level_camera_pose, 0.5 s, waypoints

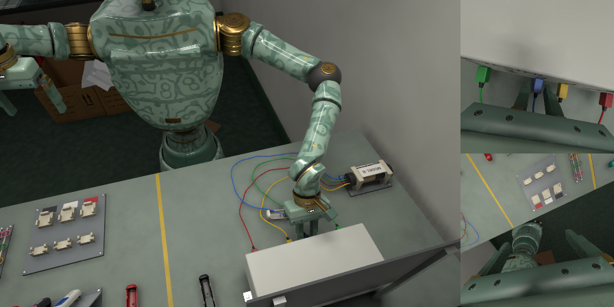R -478 431 503, 0 100 0, -100 0 -3, 110. L 182 758 311, 9 90 -42, -97 -2 -25, 27. Base. Camera 1614, -3 78 63, 100 4 0
R380608376500600500400500497110 L546689328509590458403498475027 B500500500

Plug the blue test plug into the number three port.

L544679334509590458403498475027
